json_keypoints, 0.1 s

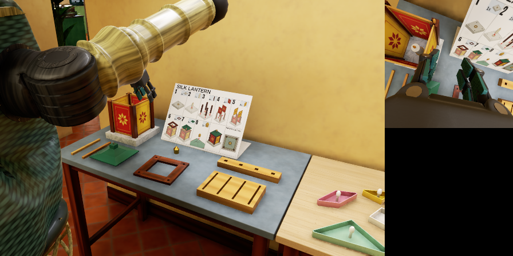R 871 -113 258, 45 -15 -88, -32 -95 0, 52. Base. Camera -474 -565 718, 90 16 -41, 17 -98 0
{"arm": {"points": [816.7, -95.0, 363.8, 882.5, -78.8, 258.5, 859.8, -146.8, 258.2]}, "base": [0.0, 0.0, 0.000]}

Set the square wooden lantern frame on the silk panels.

{"arm": {"points": [782.4, -125.4, 343.9, 847.1, -108.6, 238.0, 825.0, -176.9, 238.0]}, "base": [0.1, 0.1, 0.000]}
